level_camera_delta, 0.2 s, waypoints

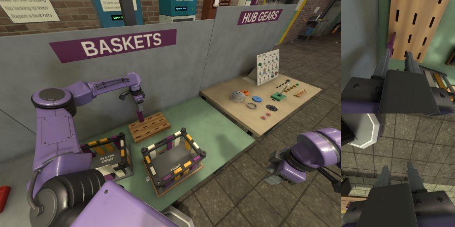R 369 459 136, 0 100 0, 66 0 75, 38. L -207 517 572, -1 100 2, 49 3 -87, 34. Base. Camera 1510, 0 71 71, 100 0 0

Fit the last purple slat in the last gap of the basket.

R500500500 L482501513501497501500 B500500500
